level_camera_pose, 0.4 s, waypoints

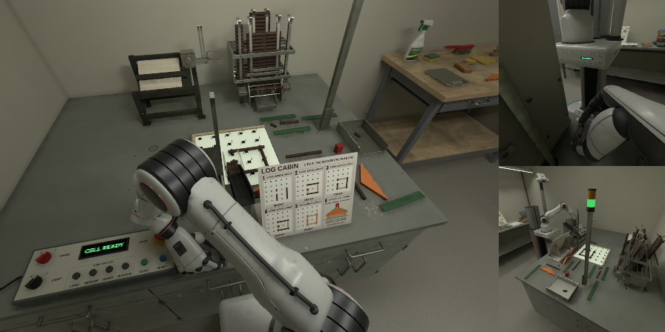R -105 819 333, 54 81 23, 40 0 -92, 17, tips 22 39 176, 21 93 178, 9 61 97, -14 57 86, -30 57 78. Base. Head -12 47. Camera 1641, 0 73 68, 100 0 0
R474705333554581523540500408017t500500500i500500500m500500500r500500500l500500500 B500500500 E500500

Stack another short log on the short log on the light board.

R474700333554581524541500409003t501511498i501489497m500500494r499501494l500501496 E501500
